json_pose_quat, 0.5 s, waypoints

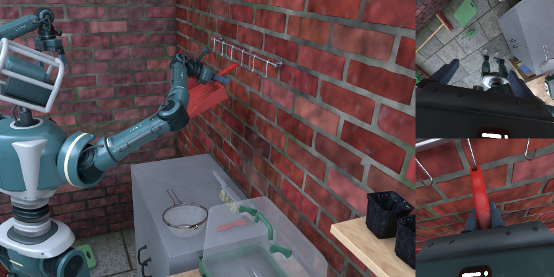R 603 -476 1450, 64 -68 -36, -72 -69 1, 22. L 387 229 1460, 0 0 -100, 0 -100 0, 110. Camera -785 -998 1844, 84 36 -41, 40 -91 3
{"right": {"position": [0.603, -0.476, 1.450], "rotation": [0.226, 0.760, -0.320, 0.518], "gripper": 0.022}, "left": {"position": [0.387, 0.229, 1.460], "rotation": [0.000, 1.000, 0.000, 0.000], "gripper": 0.110}}

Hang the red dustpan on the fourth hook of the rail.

{"right": {"position": [0.624, -0.496, 1.437], "rotation": [0.283, 0.646, -0.274, 0.653], "gripper": 0.000}, "left": {"position": [0.386, 0.229, 1.460]}}
